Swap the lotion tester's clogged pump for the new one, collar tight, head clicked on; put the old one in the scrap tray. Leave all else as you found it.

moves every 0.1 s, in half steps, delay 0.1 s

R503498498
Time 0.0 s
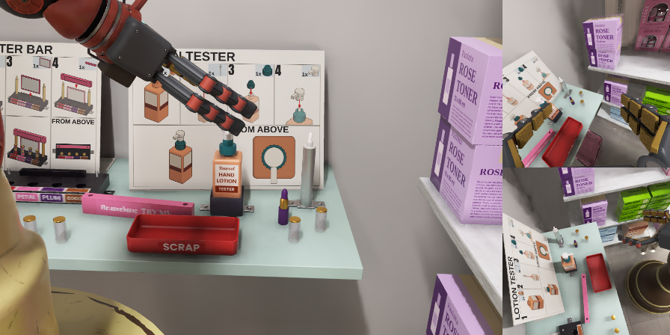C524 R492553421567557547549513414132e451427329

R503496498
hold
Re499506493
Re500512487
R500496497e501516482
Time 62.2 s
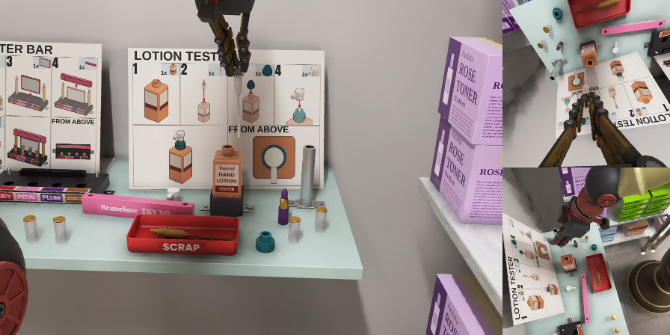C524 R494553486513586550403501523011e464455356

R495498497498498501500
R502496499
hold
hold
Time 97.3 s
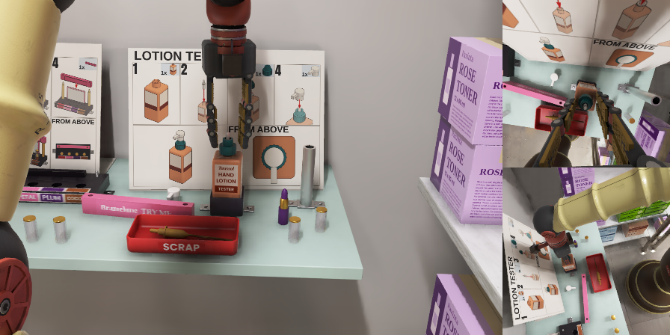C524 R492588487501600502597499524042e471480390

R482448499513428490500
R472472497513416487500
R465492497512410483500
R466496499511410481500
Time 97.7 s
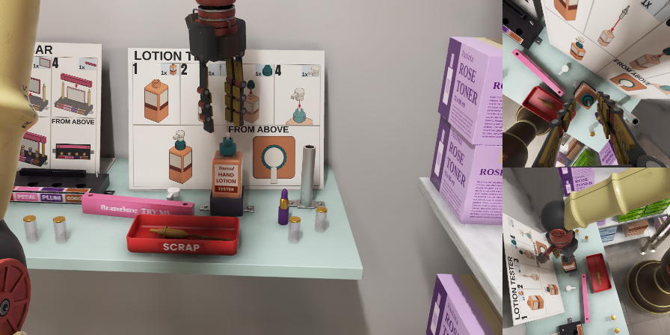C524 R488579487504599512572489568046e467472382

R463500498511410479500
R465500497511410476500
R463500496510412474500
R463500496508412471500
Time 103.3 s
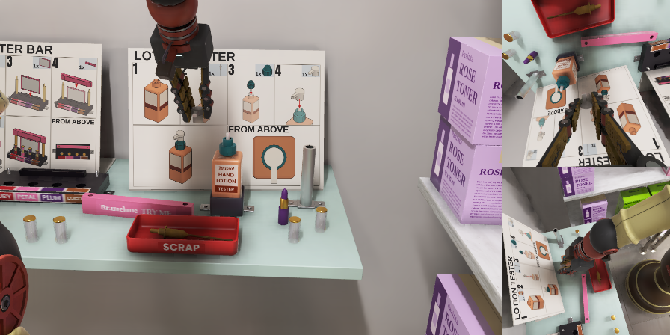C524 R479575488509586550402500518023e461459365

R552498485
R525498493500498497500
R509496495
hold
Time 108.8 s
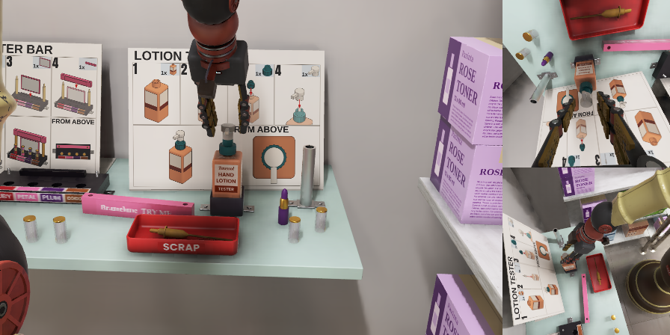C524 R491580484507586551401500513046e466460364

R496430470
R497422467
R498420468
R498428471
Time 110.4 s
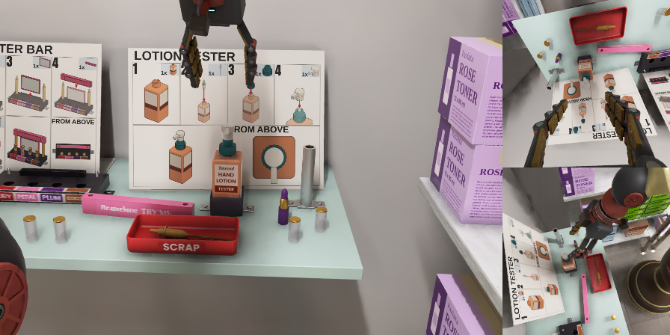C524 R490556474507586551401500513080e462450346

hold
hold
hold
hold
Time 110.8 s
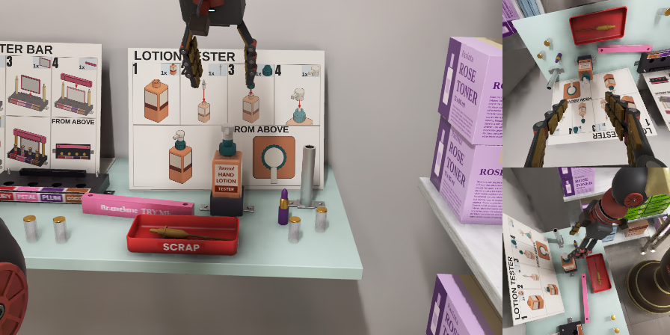C524 R490556474507586551401500513080e462450346

done
